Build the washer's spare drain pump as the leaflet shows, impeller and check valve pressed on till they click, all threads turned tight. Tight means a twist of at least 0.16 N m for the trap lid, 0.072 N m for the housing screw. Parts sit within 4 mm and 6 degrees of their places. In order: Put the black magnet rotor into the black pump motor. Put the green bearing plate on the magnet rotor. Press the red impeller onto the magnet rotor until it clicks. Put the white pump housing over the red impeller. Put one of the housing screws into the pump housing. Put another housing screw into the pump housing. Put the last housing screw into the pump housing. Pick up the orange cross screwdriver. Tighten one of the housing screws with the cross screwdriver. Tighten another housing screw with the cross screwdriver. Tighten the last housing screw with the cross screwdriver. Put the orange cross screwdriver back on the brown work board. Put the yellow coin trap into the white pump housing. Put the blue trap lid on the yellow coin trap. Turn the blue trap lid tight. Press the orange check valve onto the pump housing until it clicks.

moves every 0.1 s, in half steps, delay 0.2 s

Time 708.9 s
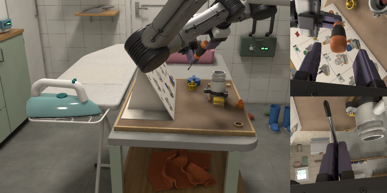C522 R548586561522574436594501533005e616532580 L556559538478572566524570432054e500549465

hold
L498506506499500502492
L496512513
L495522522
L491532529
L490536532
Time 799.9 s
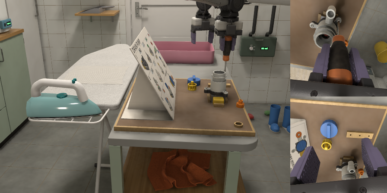C522 R563577610500600500599500515070e641515593 L580573559501600500599499489029e515503514

L498504499500616500500
L498504499500616500500
L498504499500616500500e504484506
L499504502499618502500
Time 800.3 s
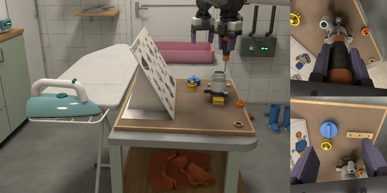C522 R563577610500600500599500515070e641515593 L579573559501600500548500412029e516499515

L499504502499618502500
L500504500502616501500e506486506
L498504499502616501500
L499504502502616501500
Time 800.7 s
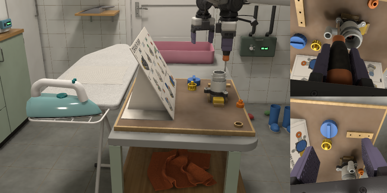C522 R563577610500600500599500515070e641515593 L579573559501600500465500406029e517496516

L499504502501616503500
L502504501502616501500e507490504
L500504500502618501500
L500502500500610500500
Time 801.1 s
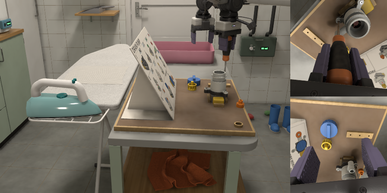C522 R563577610500600500599500515070e642515593 L580573560500600500406500465029e518494517

L500500500500570500500
L500496500
hold
hold
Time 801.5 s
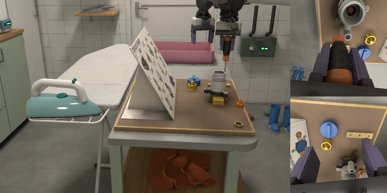C522 R563577610500600500599500515070e641515593 L580573559500600500404501527029e518493517

L500498500
hold
L500498500500492500500e503492503
L500500500500454500500e500498500
L500500500500410500500
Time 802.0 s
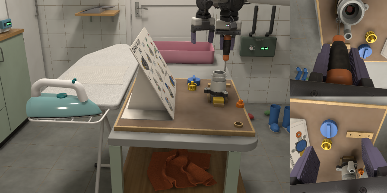C522 R563577610500600500599500515070e641515593 L580572560500600500404500526029e518492517

L498500499499390502500e495504496
L498500499501386503500
L498498499502386501500
L498500499500386500500e495508496
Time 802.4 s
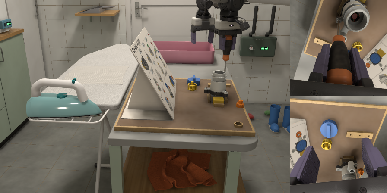C522 R563577610500600500599500515070e641515593 L579572559500600500407500462029e518493517

L498500499500384500500
L501500498500384500500
L501500498500386500500e497510497
L501500498500386500500
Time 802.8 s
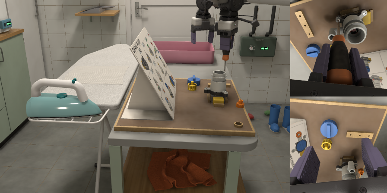C522 R563577610500600500599500515070e641515593 L579572559500600500468500405029e516496516

L501500498500386500500
L501500498500386500500e499510497
L501500498500384500500
L500498500500384500500
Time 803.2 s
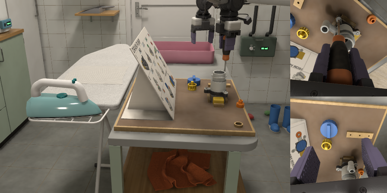C522 R563577610500600500599500515070e641515593 L579572559500600500550500414029e516498515

L503500499500386500500
L503500499500386500500e501516496
L502500501500386500500
L501500503500386500500
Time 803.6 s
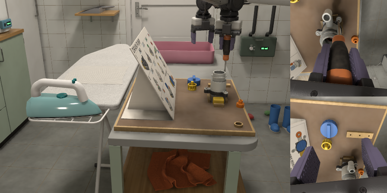C522 R563577610500600500599500515070e641515593 L579572559500600500596500471029e515501514

L502500501500384500500e503520497
L502500501500384500500
L501500503502386501500
L501500503500394500500e502520494
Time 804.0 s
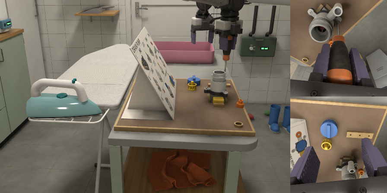C522 R563577610500600500599500515070e641515593 L580572559500600500578500562029e515506513

L500504500500434500500
L500506500500482500500
L501504498500542500500
L501502498500590500500
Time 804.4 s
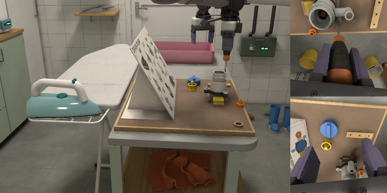C522 R563577610500600500599500515070e642515593 L580573559500600500528500596029e516510512

L499502497500612500500e499476508
L499502497500616500500
L499502497500616500500
L498502499500614500500e505478510
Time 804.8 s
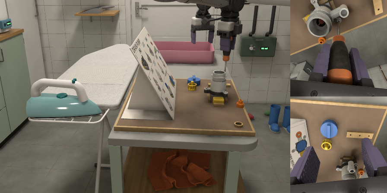C522 R563577610500600500599500515070e641515593 L580573559500600500581500559029e515505513

L498502499499614502500
L498502499499614502500
L498502499499614502500e506480508
L497502501500614500500
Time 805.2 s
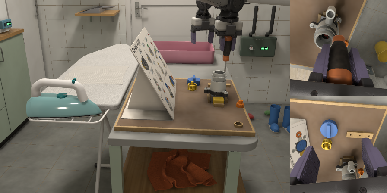C522 R563577610500600500599500515070e641515593 L580573559500600500597500477029e515501514

L497502501500616500500
L497502501499616502500
L497502501499614502500e506484506
L497502501499614502500
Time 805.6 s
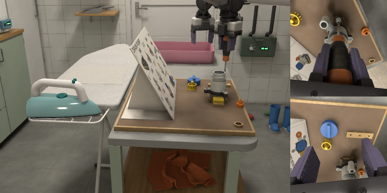C522 R563577610500600500599500515070e641515593 L579573559501600500547500412029e516498515

L497502501502616501500
L499502502501616503500e508484507
L499502502501614503500
L499502502501614503500
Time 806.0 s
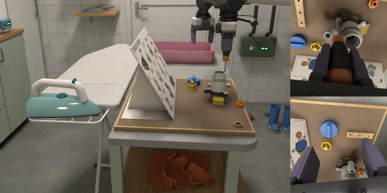C522 R563577610500600500599500515070e641515593 L579573559501600500464500407029e517495516

L500502500502616501500e505490504
L499502502502616501500
L501502503501614503500
L502502501501606503500e509492505
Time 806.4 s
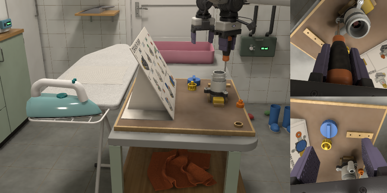C522 R563577610500600500599500515070e641515593 L579573559501600500406501467029e518493517

L500498500502568501500
L499496502500518500500
L499494502500456500500
L497496501501408503500e498500499
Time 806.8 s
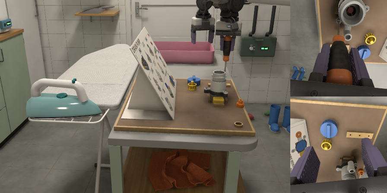C522 R563577610500600500599500515070e641515593 L580573559500600500404500527029e518492517

L498498499501388503500
L499500497500386500500
L499500497500386500500e495506496
L498500499500386500500
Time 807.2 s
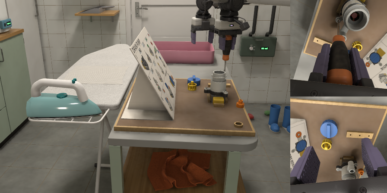C522 R563577610500600500599500515070e642515593 L579572560500600500407500462029e518493517

L498500499500386500500
L499500497500386500500e495510496
L501500498500386500500
L501500498500386500500e497508497
